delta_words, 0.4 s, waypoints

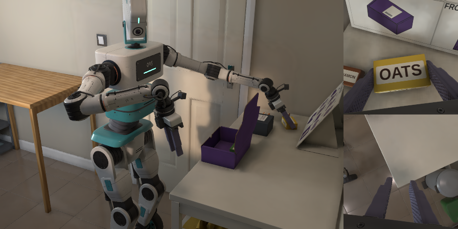R 18 673 1249, 22 97 10, 50 -2 -87, 35. L 645 828 1856, 58 81 -1, -2 0 -100, 98. Base. Camera 1694, 0 39 92, 100 0 0

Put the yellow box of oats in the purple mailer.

R right 0 L left 38 up 88 near 7 tipnear 1 cw 4 tipleft 1 close 3 B500500500
